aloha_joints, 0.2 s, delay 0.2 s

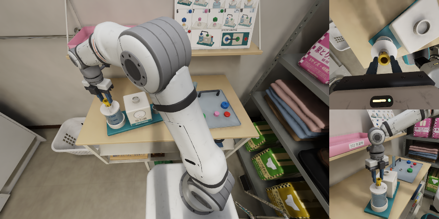R joints -47 26 89 0 64 64, 438 414 986, 0 1 -100, -28 -96 -1, 35. Torso joints 418. Camera -1 147 1443, 62 -3 -78, -5 -100 0
[-0.829, 0.449, 1.560, 0.003, 1.125, 1.114, 0.32, 0.418]

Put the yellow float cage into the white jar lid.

[-0.829, 0.472, 1.592, 0.004, 1.071, 1.114, 0.28, 0.418]
